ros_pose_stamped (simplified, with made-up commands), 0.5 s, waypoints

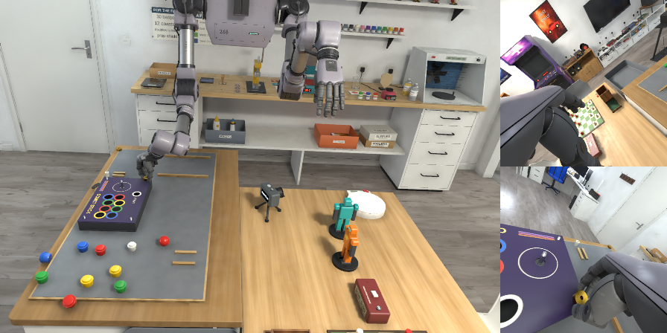R 391 -344 951, 0 0 -100, -70 -72 1, 19, tips 15 29 124, 22 64 126, 5 62 125, -12 43 55, -28 40 51. L 589 256 1362, 0 0 -100, -100 0 0, 96, tips 15 12 123, 26 -105 124, 5 -106 125, -16 -106 122, -40 -102 103. Base. Camera 1650 3 1723, -87 5 -48, 1 100 7
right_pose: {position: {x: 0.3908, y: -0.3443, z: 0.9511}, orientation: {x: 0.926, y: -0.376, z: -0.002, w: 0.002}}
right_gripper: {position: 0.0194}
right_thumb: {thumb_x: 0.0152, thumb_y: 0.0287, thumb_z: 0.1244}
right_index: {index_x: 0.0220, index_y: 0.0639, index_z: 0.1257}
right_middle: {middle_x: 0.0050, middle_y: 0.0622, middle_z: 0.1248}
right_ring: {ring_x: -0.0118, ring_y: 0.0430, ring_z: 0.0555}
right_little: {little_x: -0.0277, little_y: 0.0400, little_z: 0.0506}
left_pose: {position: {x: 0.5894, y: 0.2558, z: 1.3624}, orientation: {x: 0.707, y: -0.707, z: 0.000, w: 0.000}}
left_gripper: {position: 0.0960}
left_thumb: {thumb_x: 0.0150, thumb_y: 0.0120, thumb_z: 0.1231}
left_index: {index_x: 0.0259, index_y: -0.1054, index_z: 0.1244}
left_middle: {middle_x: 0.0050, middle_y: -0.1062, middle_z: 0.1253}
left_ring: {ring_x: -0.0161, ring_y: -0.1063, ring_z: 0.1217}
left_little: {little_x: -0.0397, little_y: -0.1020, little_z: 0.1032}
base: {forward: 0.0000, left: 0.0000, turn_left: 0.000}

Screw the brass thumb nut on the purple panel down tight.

right_pose: {position: {x: 0.3908, y: -0.3436, z: 0.9509}, orientation: {x: 0.999, y: 0.045, z: -0.001, w: -0.001}}
right_gripper: {position: 0.0282}
right_thumb: {thumb_x: 0.0152, thumb_y: 0.0233, thumb_z: 0.1248}
right_index: {index_x: 0.0221, index_y: 0.0692, index_z: 0.1257}
right_middle: {middle_x: 0.0050, middle_y: 0.0684, middle_z: 0.1248}
right_ring: {ring_x: -0.0117, ring_y: 0.0428, ring_z: 0.0557}
right_little: {little_x: -0.0275, little_y: 0.0398, little_z: 0.0509}
left_pose: {position: {x: 0.5894, y: 0.2556, z: 1.3623}, orientation: {x: 0.707, y: -0.707, z: 0.000, w: 0.000}}
base: {forward: 0.0001, left: -0.0001, turn_left: 0.000}
